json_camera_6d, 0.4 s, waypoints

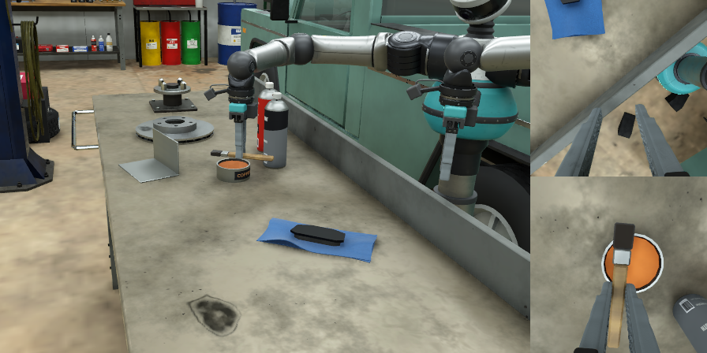R -64 -63 1469, -2 93 36, 24 -34 91, 16. L 364 -13 1129, -4 94 35, 29 -33 90, 42. Camera 542, 3 -93 -36
{"right": {"position": [-0.064, -0.063, 1.469], "rotation": [-0.970, -0.106, 0.219, 0.243, -0.341, 0.908], "gripper": 0.016}, "left": {"position": [0.364, -0.013, 1.129], "rotation": [-0.955, -0.135, 0.263, 0.293, -0.325, 0.899], "gripper": 0.042}}

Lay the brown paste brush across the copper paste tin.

{"right": {"position": [-0.086, -0.056, 1.496], "rotation": [-0.953, -0.129, 0.274, 0.302, -0.333, 0.893], "gripper": 0.000}, "left": {"position": [0.364, -0.013, 1.129], "rotation": [-0.956, -0.136, 0.261, 0.292, -0.323, 0.900], "gripper": 0.042}}
